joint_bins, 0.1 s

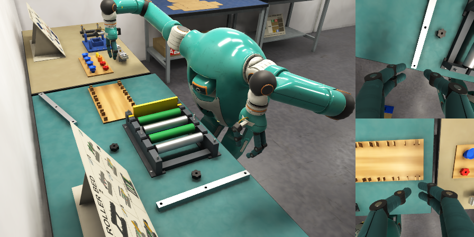R joints 125 123 -82 120 -69 100 -49, 340 -443 186, 0 0 -100, -25 -97 0, 13, tips 0 -16 145, 12 15 147, -12 15 147. L joints 17 97 33 112 -73 107 -60, 373 422 165, 0 -6 -100, -4 -100 6, 36, tips 0 27 145, 12 -26 147, -12 -26 147. Torso joints 390. Base. Camera 1018 825 765, -55 -62 -56, -76 65 2

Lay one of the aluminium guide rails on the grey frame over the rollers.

128 128 128 128 128 128 128 27 128 128 128 128 128 128 128 128 128 141 127 112 126 127 125 125 74 128 128 128 128 128 128 128 128 128 128 128 128 128
